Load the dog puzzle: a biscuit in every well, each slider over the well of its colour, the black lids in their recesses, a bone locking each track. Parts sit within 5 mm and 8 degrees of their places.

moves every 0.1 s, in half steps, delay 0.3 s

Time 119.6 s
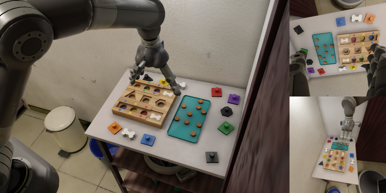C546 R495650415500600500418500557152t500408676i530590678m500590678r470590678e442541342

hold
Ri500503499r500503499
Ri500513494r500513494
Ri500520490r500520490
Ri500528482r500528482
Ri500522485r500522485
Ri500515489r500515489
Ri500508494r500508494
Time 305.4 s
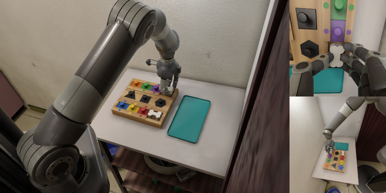C546 R506704464495600507543495590016t500478675i530521678m500518677r470521678e487570387

R502514499
R502512499
R499508498
R499502498
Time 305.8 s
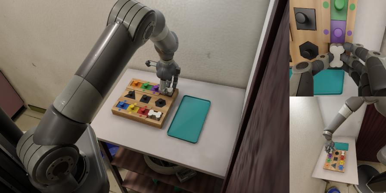C546 R506707464496600507543496590016t500478675i530521678m500518677r470521678e487571389

hold
hold
R500500500t500504499i500496499r500496499
Rt500501500i500499500r500499500
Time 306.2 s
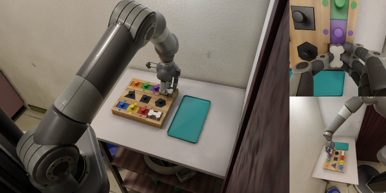C546 R506708463496600507543496590016t500478675i530521678m500518677r470521678e487572389

Rt500499500i500501500m500501500r500501500
R500496500t500498500i500502500m500503500r500502500
R500484500t500497500i500504500m500504500r500504500
R500466500t500496500i500505500m500505500r500505500
R498440496t500495500m500506501
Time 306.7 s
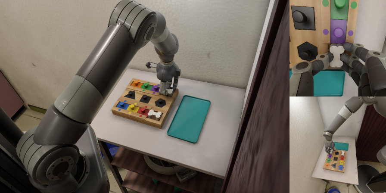C546 R506707463496600507543496590018t500477676i530523678m500518677r470522679e487572389

R495420491m500506501
R486412478
R474414462
R468426449t500499500
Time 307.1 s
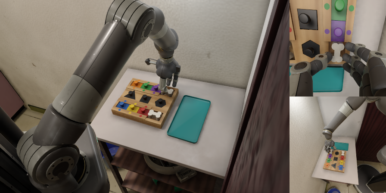C546 R506695463496600507543495590029t500472676i530527678m500524678r470527679e484564385

R466440446
R470460457
R482476471
R491490487
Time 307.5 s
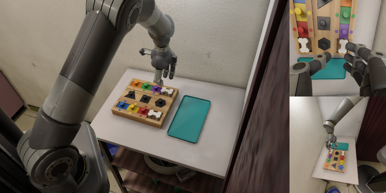C546 R499678453496600508543495590032t500471676i530527678m500527678r470527679e477549373

hold
hold
hold
hold
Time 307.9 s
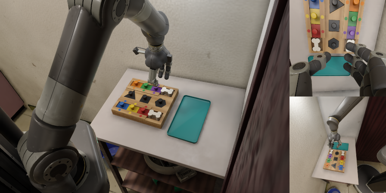C546 R497675449496600507543495590033t500471676i530527678m500527678r470527679e475545370

hold
hold
hold
hold
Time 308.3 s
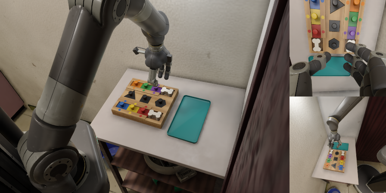C546 R497675449496600507543496590033t500471676i530527678m500527678r470527679e475545370

hold
hold
hold
hold
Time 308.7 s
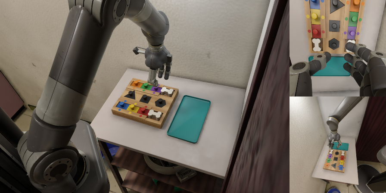C546 R497675449496600507543496590033t500471676i530527678m500527678r470527679e475545370

hold
hold
hold
hold
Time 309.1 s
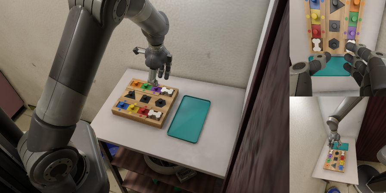C546 R497675449496600507543496590033t500471676i530527678m500527678r470527679e475545370

done
